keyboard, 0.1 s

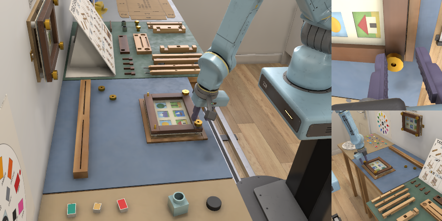R 126 576 820, -18 98 8, 93 14 33, 34. Base. Camera 640, 3 56 83, 100 -6 0

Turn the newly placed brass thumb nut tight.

> d5 s1
